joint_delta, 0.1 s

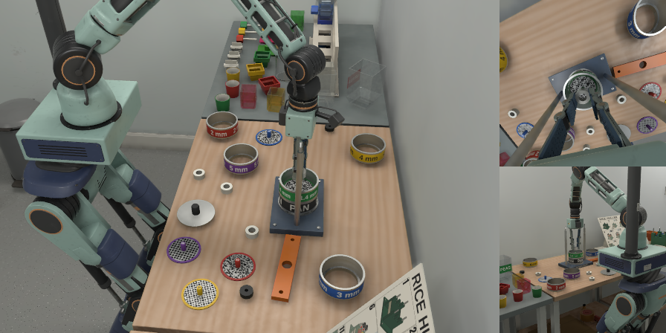R joints -24 46 -41 96 37 52 -25, 551 -42 134, 0 1 -100, -12 -99 -1, 28. Torso joints 354. Base. Camera 568 -1011 934, -11 76 -64, 99 12 -2

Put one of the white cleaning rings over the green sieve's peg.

R502503503500502497499472 B500500500
